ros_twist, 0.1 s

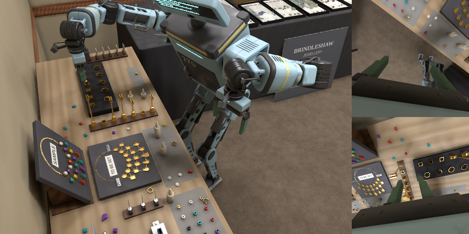R 618 -190 265, 0 0 -100, -36 -93 0, 40. L 382 428 290, 0 0 -100, 0 -100 0, 110. Base. Camera 1048 871 1033, -50 -54 -68, -74 67 2

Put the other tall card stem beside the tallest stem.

right_twist: {linear: {x: 0.071, y: 0.154, z: -0.077}, angular: {x: 0.00, y: 0.00, z: 0.00}}
right_gripper: {position: 0.040}
left_twist: {linear: {x: 0.000, y: 0.000, z: 0.000}, angular: {x: 0.00, y: 0.00, z: 0.00}}
left_gripper: {position: 0.110}
cmd_vel: {linear: {x: 0.000, y: 0.000}, angular: {z: 0.00}}
